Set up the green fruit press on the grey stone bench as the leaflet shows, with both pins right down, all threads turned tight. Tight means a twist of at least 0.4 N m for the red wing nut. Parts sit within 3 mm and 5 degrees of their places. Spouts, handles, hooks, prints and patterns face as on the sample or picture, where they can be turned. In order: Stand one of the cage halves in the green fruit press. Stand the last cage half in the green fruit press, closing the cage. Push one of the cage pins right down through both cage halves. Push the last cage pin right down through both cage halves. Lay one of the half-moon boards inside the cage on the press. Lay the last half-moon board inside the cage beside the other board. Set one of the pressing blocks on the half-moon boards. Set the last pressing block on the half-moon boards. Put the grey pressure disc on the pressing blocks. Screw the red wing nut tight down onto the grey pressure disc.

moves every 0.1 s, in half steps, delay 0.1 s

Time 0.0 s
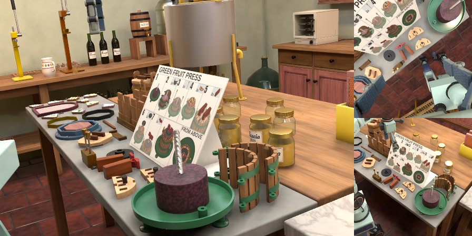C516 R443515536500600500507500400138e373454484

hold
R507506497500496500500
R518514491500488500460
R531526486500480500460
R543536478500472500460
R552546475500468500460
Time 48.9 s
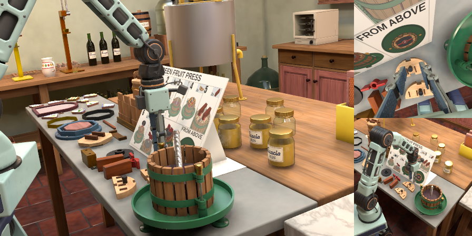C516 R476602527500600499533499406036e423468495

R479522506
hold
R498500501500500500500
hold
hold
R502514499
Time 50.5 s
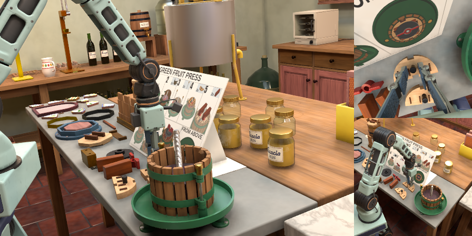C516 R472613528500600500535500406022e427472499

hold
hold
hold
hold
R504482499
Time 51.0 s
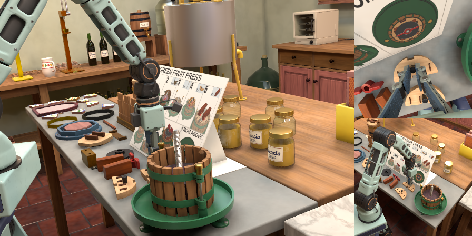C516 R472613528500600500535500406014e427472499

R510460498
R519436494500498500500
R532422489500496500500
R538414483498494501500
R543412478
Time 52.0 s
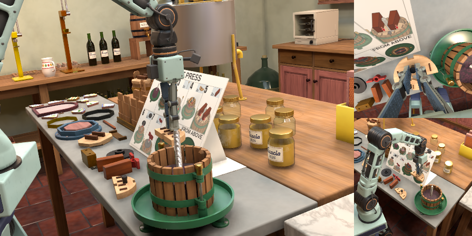C516 R489577518500600500540500408013e419463486

R549456424500496500500
R542474412500496500500
R536490406500494500500
R524502404
R512510407500496500500
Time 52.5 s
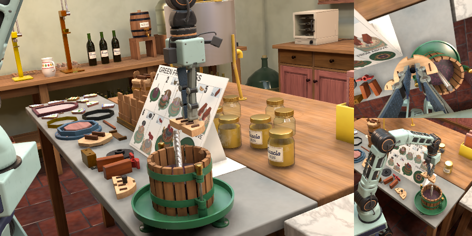C516 R501567497499600501544501410013e422463479

R500514420
R494514438497498499500
R484512461497498499500
R480510478
R485506489
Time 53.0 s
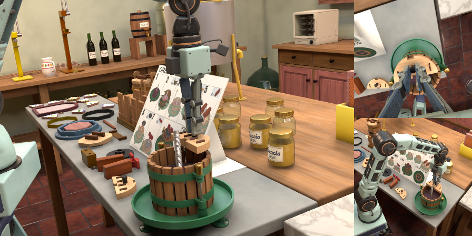C516 R501570478500600500547501412013e421463473

hold
hold
hold
hold
R497504499
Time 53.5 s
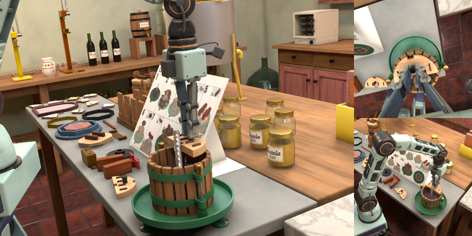C516 R499571476500600500547500412013e420462473

R495508498
R495510498
R497514499
R500522500
R500526500
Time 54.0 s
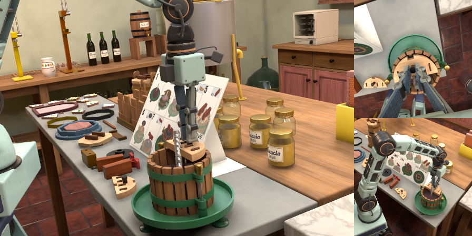C516 R498574476500600500547500412013e420462473

R500530500
R500534500
R500532500
R500528500
R500518500
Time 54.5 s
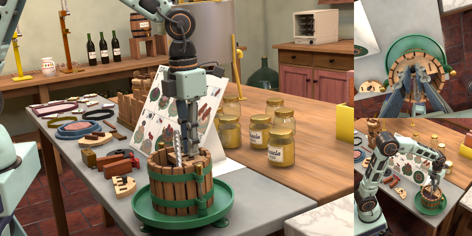C516 R498583476500600500547500412013e424464473

R500512500
R500508500
hold
R500502500
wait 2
R500502500500500500513
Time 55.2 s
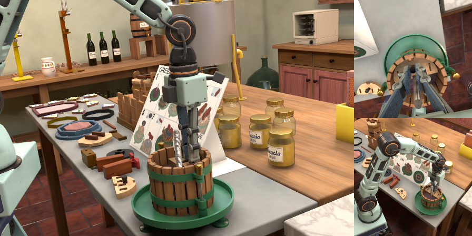C516 R499585476500600500547500412013e426465473

hold
hold
hold
hold
hold
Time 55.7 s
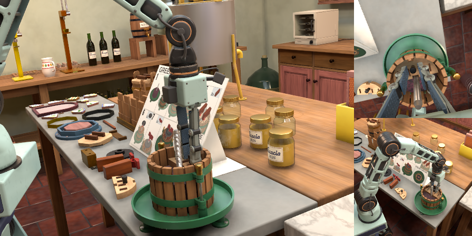C516 R499586476500600500547500412027e426465473

R500488500
R500466500
R498454501
R499456503
R497466514500498500509
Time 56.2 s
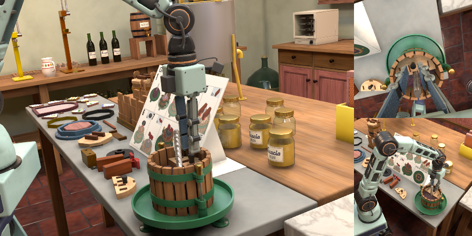C516 R498578476500600500547500412027e423463473

R491476536500496500500
R481488561500494500500
R471498585500492500500
R461508597500490500500
R452516601500488500500
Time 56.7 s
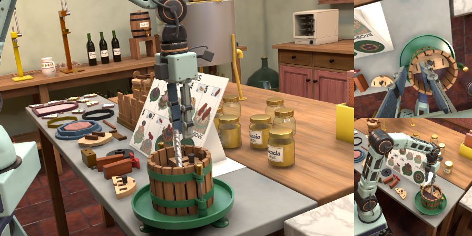C516 R494574491500600500551500414036e418461476

R445526593500488500500
R437536585501488502500
R431546575501488502500
R425554560500490500500
R420560543502490499500
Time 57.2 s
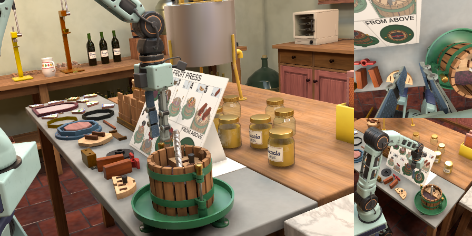C516 R477584515500600499561500420036e414461482

R415566525503488501500
R418568511501488502500
R421568497500490500500
R436556491500492500500
R455540490501494502500
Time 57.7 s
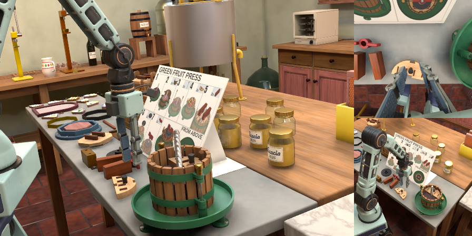C516 R455602519500600499568499427036e413461487

R475522493
hold
hold
hold
hold
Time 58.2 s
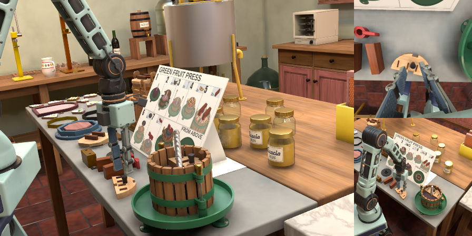C516 R450606518499600500569500428036e414461488

R500516500
R500530500
R500532500
R500526500
R500514500
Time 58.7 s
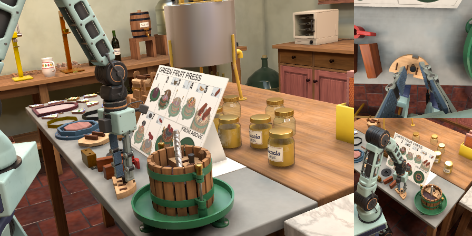C516 R450612518499600500569500428036e417464490

R500504500
hold
R500500500499498498464
R500500500
R500500500500500500500
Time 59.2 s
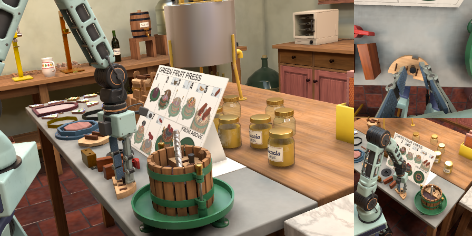C516 R450613518500600499570500429032e419465492

hold
hold
hold
hold
hold
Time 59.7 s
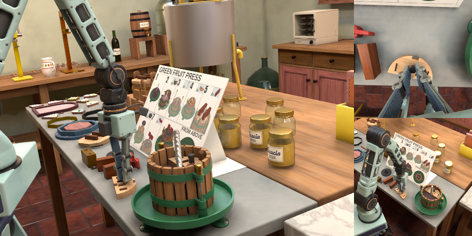C516 R450613518500600499570500428014e419465492

hold
hold
R506480500500508500500
R515458500500518500500
R530440501500536500500
R543430500500556500500
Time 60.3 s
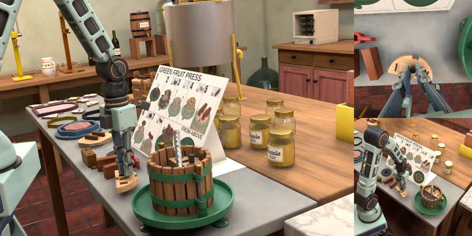C516 R453607518500600500562500422014e416463490

R551422497500566500500
R550418491500570500500
R549418483500570500500
R547418477500570500500
R543418472500570500500
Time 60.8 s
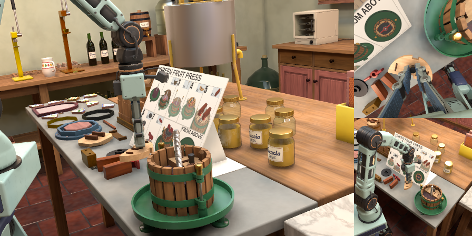C516 R466585515500600500504500400014e407458484

R539418467500570500500
R536420460498570501500
R533424452498570501500
R530426445500570500500
R527428438500570500500
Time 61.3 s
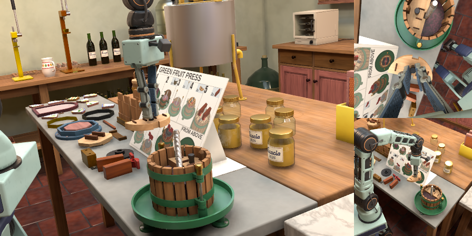C516 R476563504500600500442500419014e401456478

R522436431498570501500
R519444424498572501500
R512458418500570500500
R508474411499568498500
R503506415498568501500
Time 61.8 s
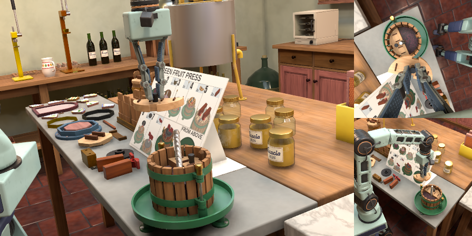C516 R481548484500600501404500472014e397455473

R500536425498568501500
R500564442498570501500
R497580460498568501500
R499582477497560499500
R503568492499548498500
